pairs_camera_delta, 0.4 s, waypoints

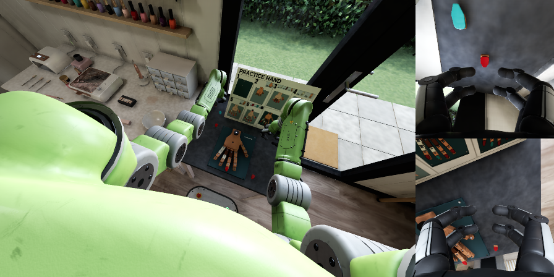R 339 4 747, 0 44 90, 77 57 -28, 25, tips 19 -21 131, 18 20 131, -18 20 131, -18 -20 131. L 56 -264 940, 3 13 99, -100 -9 4, 35, tips 18 28 131, 18 -23 130, -18 -23 131, -18 23 131. Base. Camera 761, 0 -44 -90

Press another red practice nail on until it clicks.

R: position x=-1 y=+0 z=-1 rotation rx=-0.2 ry=-0.3 rz=+0.1 grip=-1 thumb thumb_x=+0 thumb_y=+0 thumb_z=+0 index index_x=+0 index_y=+0 index_z=+0 middle middle_x=+0 middle_y=+0 middle_z=+0 ring ring_x=+0 ring_y=+0 ring_z=+0 | L: position x=+0 y=+0 z=+0 rotation rx=+0.1 ry=+0.1 rz=+0.2 grip=-11 thumb thumb_x=+0 thumb_y=-7 thumb_z=-1 index index_x=+0 index_y=+6 index_z=-2 middle middle_x=+0 middle_y=+6 middle_z=-2 ring ring_x=+0 ring_y=-6 ring_z=-2 | base forward=+0 left=+0 turn_left=+0.0
